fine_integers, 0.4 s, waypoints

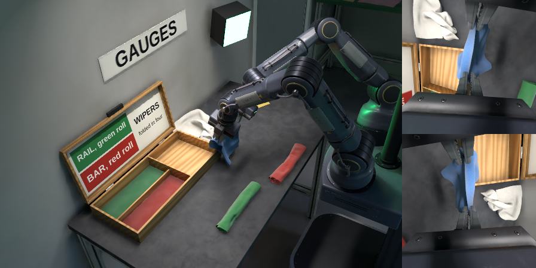R 538 139 153, 33 12 -94, 94 -3 33, 4. L 539 247 151, 33 -13 -93, -94 -2 -33, 6. Base. Camera -94 1193 1068, 48 -63 -62, -82 -56 -7
53759,13942,15267,20955,20772,4907,413,53911,24716,15140,-20850,20878,-4992,624,0,0,0

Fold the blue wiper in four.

52874,13230,15131,19654,19474,6659,0,52970,24081,14927,-19515,19498,-6804,707,2,-2,1
